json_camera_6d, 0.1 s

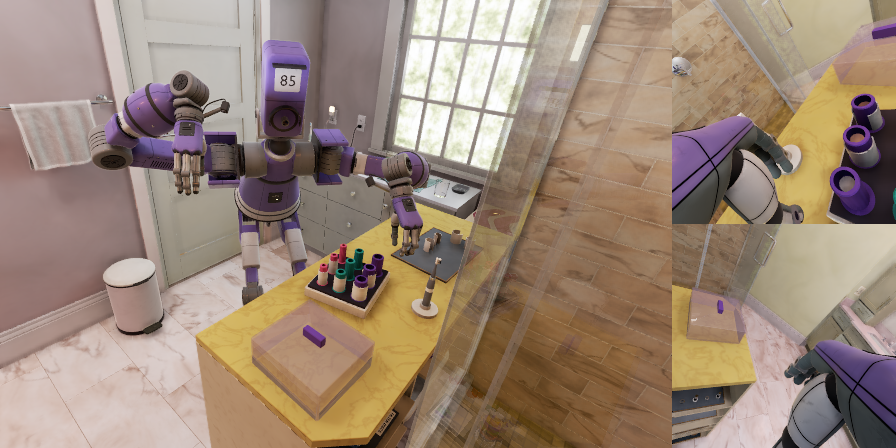R -341 -108 856, -8 88 47, 17 47 -86, 96, tips 15 -12 123, 21 106 124, 4 106 125, -13 107 122. L 179 63 978, -8 88 46, -37 -46 81, 38, tips 15 -22 124, 24 -73 126, 6 -75 125, -10 -40 66. Base. Camera 621, 8 -88 -47
{"right": {"position": [-0.341, -0.108, 0.856], "rotation": [0.982, -0.007, 0.191, 0.172, 0.473, -0.864], "gripper": 0.096, "thumb": [0.015, -0.012, 0.123], "index": [0.021, 0.106, 0.124], "middle": [0.004, 0.106, 0.125], "ring": [-0.013, 0.107, 0.122]}, "left": {"position": [0.179, 0.063, 0.978], "rotation": [-0.925, 0.103, -0.365, -0.369, -0.461, 0.807], "gripper": 0.038, "thumb": [0.015, -0.022, 0.124], "index": [0.024, -0.073, 0.126], "middle": [0.006, -0.075, 0.125], "ring": [-0.010, -0.040, 0.066]}, "base": [0.000, 0.000, 0.000]}

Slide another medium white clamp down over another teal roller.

{"right": {"position": [-0.340, -0.108, 0.856], "rotation": [0.981, -0.006, 0.192, 0.171, 0.473, -0.864], "gripper": 0.096, "thumb": [0.015, -0.012, 0.123], "index": [0.021, 0.106, 0.124], "middle": [0.004, 0.106, 0.125], "ring": [-0.013, 0.107, 0.122]}, "left": {"position": [0.225, 0.056, 1.012], "rotation": [-0.935, 0.091, -0.343, -0.345, -0.463, 0.816], "gripper": 0.041, "thumb": [0.015, -0.019, 0.124], "index": [0.023, -0.075, 0.126], "middle": [0.006, -0.075, 0.125], "ring": [-0.010, -0.040, 0.067]}, "base": [0.000, 0.000, 0.000]}
